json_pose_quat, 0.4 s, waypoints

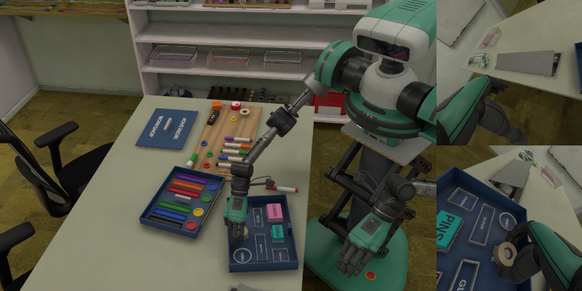R 617 -106 28, 0 0 -100, 79 61 0, 53, tips 15 13 124, 24 80 125, 6 81 125, -10 41 63, -22 40 56. L 552 294 246, 1 0 -100, -100 0 -1, 96, tips 15 12 123, 21 -106 124, 4 -106 125, -13 -107 122, -28 -104 102. Base. Camera 1216 642 1196, -45 -63 -63, -78 62 -6
{"right": {"position": [0.617, -0.106, 0.028], "rotation": [0.002, 0.442, 0.897, 0.001], "gripper": 0.053, "thumb": [0.015, 0.013, 0.124], "index": [0.024, 0.080, 0.125], "middle": [0.006, 0.081, 0.125], "ring": [-0.010, 0.041, 0.063], "little": [-0.022, 0.040, 0.056]}, "left": {"position": [0.552, 0.294, 0.246], "rotation": [0.003, -0.707, 0.707, -0.005], "gripper": 0.096, "thumb": [0.015, 0.012, 0.123], "index": [0.021, -0.106, 0.124], "middle": [0.004, -0.106, 0.125], "ring": [-0.013, -0.107, 0.122], "little": [-0.028, -0.104, 0.102]}, "base": [0.000, 0.000, 0.000]}

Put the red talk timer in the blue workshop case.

{"right": {"position": [0.603, -0.124, 0.091], "rotation": [-0.001, 0.456, 0.890, 0.003], "gripper": 0.063, "thumb": [0.015, 0.008, 0.124], "index": [0.024, 0.086, 0.125], "middle": [0.006, 0.087, 0.125], "ring": [-0.010, 0.040, 0.066], "little": [-0.022, 0.040, 0.058]}}
